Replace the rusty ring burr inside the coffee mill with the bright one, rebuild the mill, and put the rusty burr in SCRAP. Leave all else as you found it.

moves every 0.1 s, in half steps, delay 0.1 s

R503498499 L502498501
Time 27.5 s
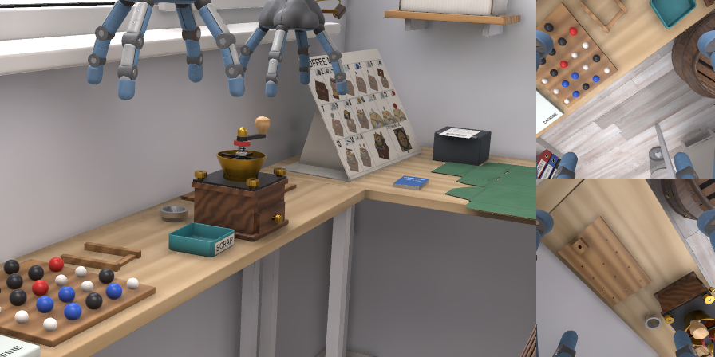C513 R507557698500600500466500406195t500390679i609500679m500609679r391500679e586492630 L458541564500600500534500594196t500610679i610500679m500390679r390500679e543475625

Le490488508
Le481472522
Le476462528
Le474458528
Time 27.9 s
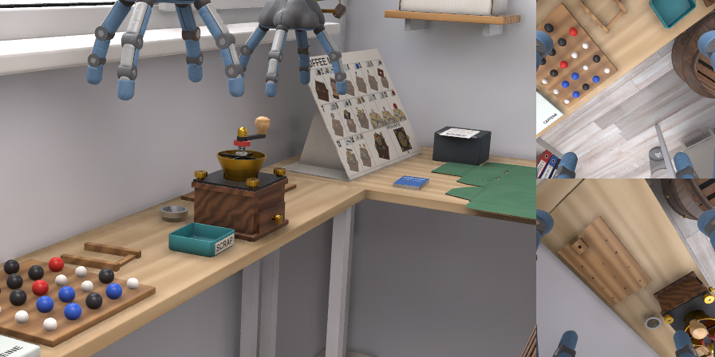C513 R507557698500600500466500406195t500390679i609500679m500609679r391500679e586492630 L458541564500600500534500594196t500610679i610500679m500390679r390500679e540470629

Le474456528
Le473456525
Le472456522
Le473454521
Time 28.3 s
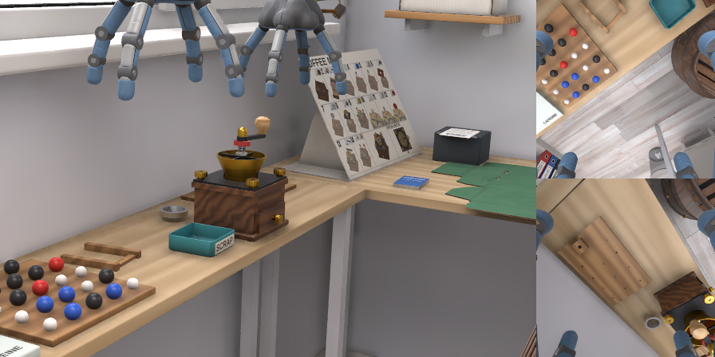C513 R507557698500600500466500406195t500390679i609500679m500609679r391500679e586492630 L458541564500600500534500594196t500610679i610500679m500390679r390500679e534460635

L503498499e471452520
Rt500501500i499500500m500499500r501500500 Lt500499500i499500500m500501500r501500500e470454517
R504494500500524500500t500507500i494500500m500494500r506500500 L502500505500524500500t500493500i493500500m500507500r507500500e490482507
R505486498500558500500t500512500i488500500m500488500r512500500 L499502513500558500500t500488500i488500500m500512500r512500500
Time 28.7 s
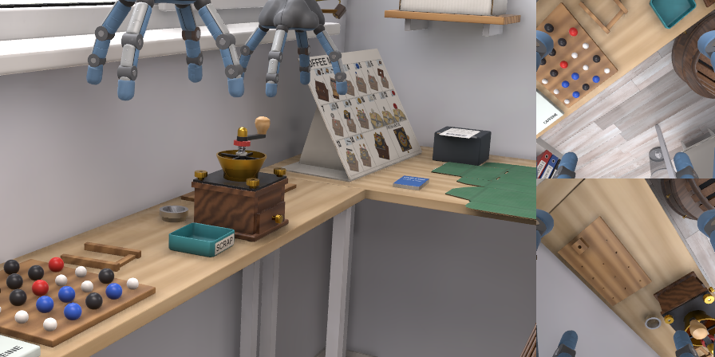C513 R508556698500600500459500409195t500392679i607500679m500607679r393500679e585490628 L458541564500600500541500591196t500608679i608500679m500392679r392500679e530452638

R505478494500574500500t500511500i489500500m500489500r511500500 L497506516500576500500t500489500i488500500m500512500r512500500
R506476492500578500500t500508500i489500500m500489500r511500500e452452451 L497510521500580500500t500492500i489500500m500511500r511500500e524534491
R506476492500578500500t500506500i489500500m500489500r511500500e449448452 L495510524500580500500t500494500i489500500m500511500r511500500e500490509
R505478494500576500500t500505500i489500500m500489500r511500500e453448458 L494510528500578500500t500495500i489500500m500511500r511500500e484460521
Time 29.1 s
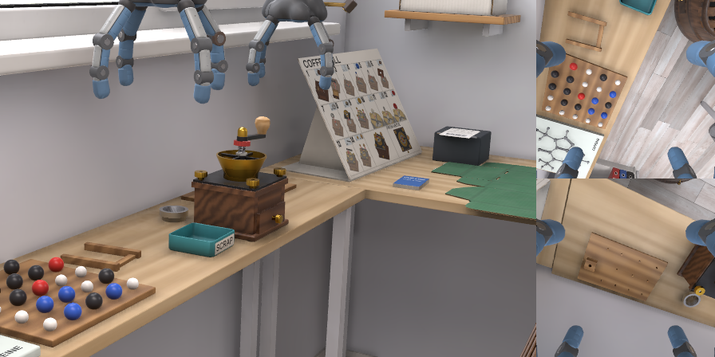C513 R508551697499600499415499448168t500405679i593500679m500593679r407500679e576480617 L457543569500600500586500551168t500595679i593500679m500407679r407500679e534457637

R505486498501552498500t500506500i489500500m500489500r511500500 L493508530500578500500t500494500i489500500m500511500r511500500e485466517
R504494500501520498500t500507500i489500500m500489500r511500500 L492508532500578500500t500493500i489500500m500511500r511500500e498488508
R504498502t500508500i489500500m500489500r511500500 L495510529500578500500t500492500i489500500m500511500r511500500e505496504
Rt500508500i489500500m500489500r511500500 L495510529499580502500t500492500i488500500m500512500r512500500e499490506
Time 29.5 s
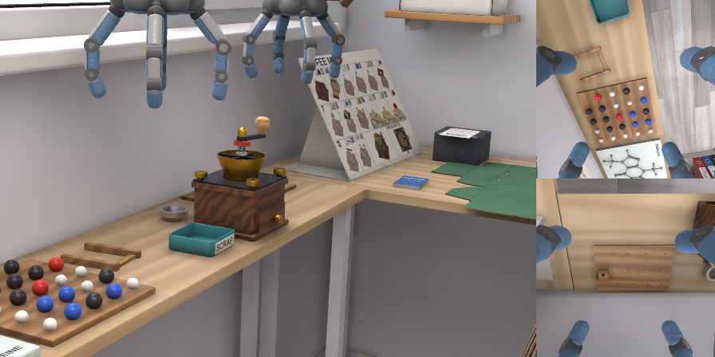C513 R509550697500600500405500470146t500414679i580500679m500580679r420500679e572475614 L455545575501600500600499492147t500587679i579500679m500421679r421500679e534453640

Rt500508500i489500500m500489500r511500500 L495510529499580502500t500491500i488500500m500512500r512500500e502494505
Rt500509500i489500500m500489500r511500500 L494508528500578500500t500491500i488500500m500512500r512500500e501498503
Rt500509500i488500500m500488500r512500500 L493510525500578500500t500491500i488500500m500512500r512500500e500500500
Rt500509500i488500500m500488500r512500500 L493510525500578500500t500491500i488500500m500512500r512500500e497496501
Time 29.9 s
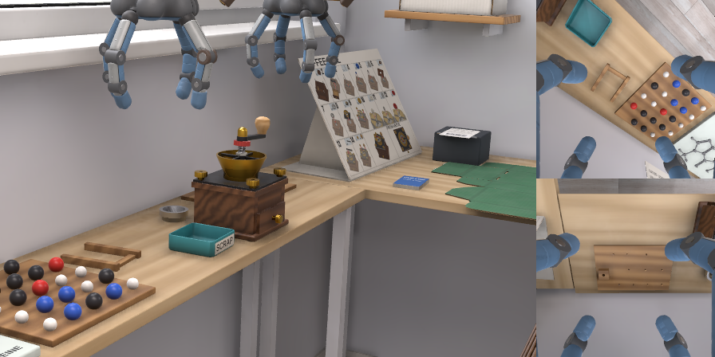C513 R509550697500600500405500469123t500424679i567500679m500567679r433500679e572476614 L453548581500600500576500435122t500576679i566500679m500434679r434500679e535452641

Rt500509500i488500500m500488500r512500500 L496508522500578500500t500490500i488500500m500512500r512500500e500498500
Rt500511500i487500500m500487500r513500500 L498504519502578501500t500489500i488500500m500512500r512500500e497496501
Rt500512500i487500500m500487500r513500500 L500502509500554500500t500488500i487500500m500513500r512500500e493492501
Rt500512500i487500500m500487500r513500500 L503500503500520500500t500488500i487500500m500513500r513500500
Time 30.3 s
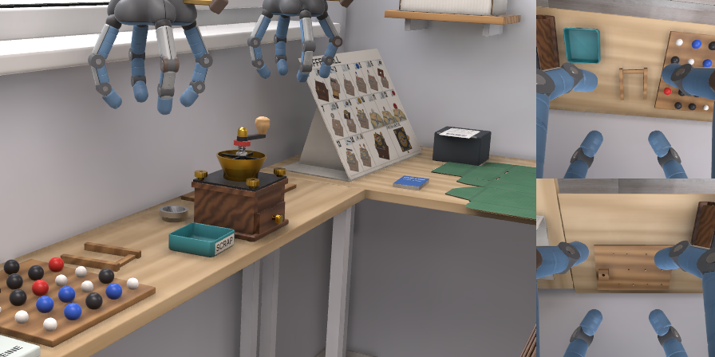C513 R509550697500600500405500469096t500437679i552500679m500552679r448500679e572475614 L451550585500600500532500405095t500563679i551500679m500449679r448500679e535451642

Rt500513500i487500500m500487500r513500500 Lt500487500i487500500m500513500r513500500
Rt500513499i487500499m500487499r513500499 L503498499t500487500i487500500m500513500r513500500
Rt500513499i487500499m500487499r513500499 Lt500487500i487500500m500513500r513500500
Rt500513500i487500500m500487500r513500500 Lt500487500i487500500m500513500r513500500
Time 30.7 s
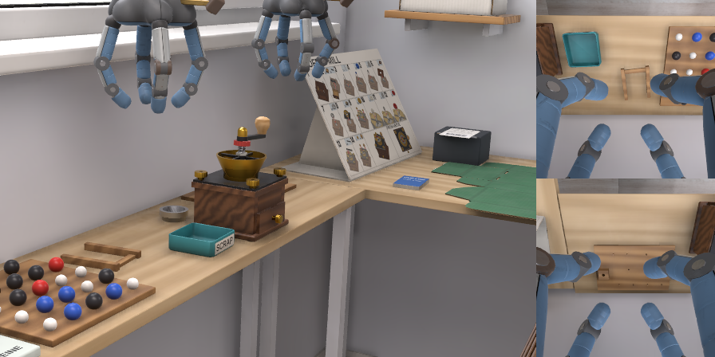C513 R509550697500600500405500469065t500453679i537500679m500537679r463500679e572475614 L452550585500600500531500405064t500547679i536500679m500464679r463500679e535450642

Rt500512500i488500500m500488500r512500500 Lt500487499i487500499m500513499r513500499
R504498500t500511500i495500500m500495500r505500500 L504496500t500487499i486500499m500514499r514500499
Rt500512500i494500500m500494500r506500500 Lt500487499i487500499m500513499r513500499
Rt500512500i497500500m500497500r503500500 Lt500489500i495500500m500505500r505500500
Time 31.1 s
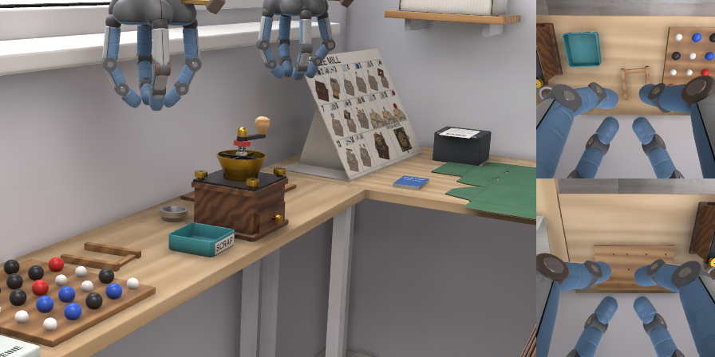C513 R509550697500600500405500469038t500469679i527500679m500527679r473500679e572475614 L452549585500600500531500405029t500529678i520500679m500480679r480500679e535450642

Rt500503498i492500497m500492497r508500497 Lt500489501i495500500m500505500r505500500
Rt500500499i499500500m500499500r501500500 Lt500489500i497500500m500503500r503500500
R503500499t500502499i496500498m500496498r504500498 L503500499t500496498i490500496m500510496r510500496
R503508499t500512496i486500493m500486493r514500493e497510503 L503508499t500498500i498500500m500502500r502500500e496510498
